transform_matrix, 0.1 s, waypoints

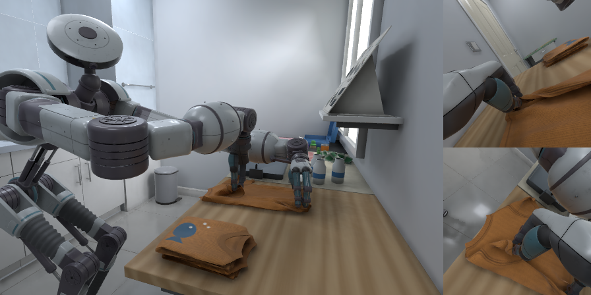R 733 -6 43, -5 -38 -92, 12 92 -38, 0, tips 20 47 153, 29 65 155, 5 63 153. L 952 -99 36, 2 -54 -84, -3 84 -54, 0, tips 19 -48 153, 29 -65 155, 6 -65 154. Base. Camera 816 -886 358, -15 97 -19, 99 15 1
right matrix: -0.991 0.124 -0.055 0.733 0.136 0.915 -0.379 -0.006 0.003 -0.383 -0.924 0.043; gripper: 0.000; thumb: 0.020 0.047 0.153; index: 0.029 0.065 0.155; middle: 0.005 0.063 0.153
left matrix: -0.999 -0.031 0.019 0.952 -0.036 0.839 -0.543 -0.099 0.001 -0.543 -0.840 0.036; gripper: 0.000; thumb: 0.019 -0.048 0.153; index: 0.029 -0.065 0.155; middle: 0.006 -0.065 0.154
base: 0.000 0.000 0.000

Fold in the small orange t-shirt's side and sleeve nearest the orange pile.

right matrix: -0.991 0.126 -0.050 0.732 0.135 0.934 -0.332 -0.005 0.005 -0.336 -0.942 0.043; gripper: 0.035; thumb: 0.022 0.029 0.153; index: 0.030 0.088 0.154; middle: 0.006 0.086 0.154
left matrix: -0.997 -0.065 0.034 0.953 -0.073 0.877 -0.476 -0.098 0.001 -0.477 -0.879 0.039; gripper: 0.035; thumb: 0.022 -0.029 0.153; index: 0.030 -0.088 0.154; middle: 0.006 -0.086 0.154
base: 0.001 0.000 0.000
